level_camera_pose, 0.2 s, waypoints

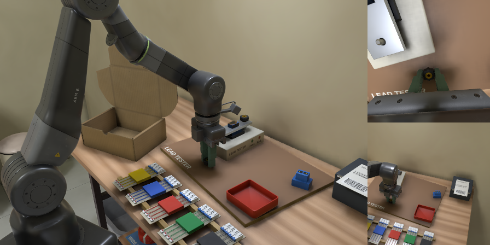R 44 545 875, -1 100 0, 47 0 -88, 26. Camera 573, -2 43 90, 100 5 0
R511636469499600500547500412026

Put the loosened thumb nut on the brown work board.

R511636469499600500547500412040
